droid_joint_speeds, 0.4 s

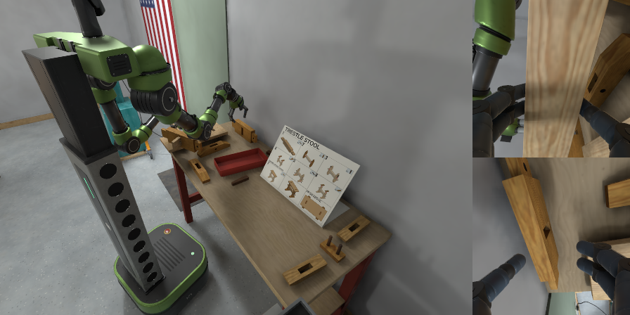R joints -21 40 72 -31 -73 -133, 748 -31 150, 18 3 -98, -89 43 -15, 62, tips 0 -40 145, 12 38 146, -12 39 146. L joints 15 -1 109 48 -103 -80, 489 102 145, 20 -98 -6, 3 7 -100, 50, tips 0 34 145, 12 -32 146, -12 -32 146. Torso joints 592. Base. Camera -333 -956 833, 61 54 -57, 65 -76 -2

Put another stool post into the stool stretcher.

[-0.06, 0.08, -0.21, -0.15, 0.20, -0.01, 0.51, 0.000, 0.000, 0.000, 0.000, 0.000, 0.000, 0.000, 0.000, 0.000, 0.00, 0.00, 0.00, 0.00, 0.00, 0.00, 0.72, 0.000, 0.000, 0.000, 0.000, 0.000, 0.000, 0.000, 0.000, 0.000, 0.000, 0.000, 0.000, 0.000]
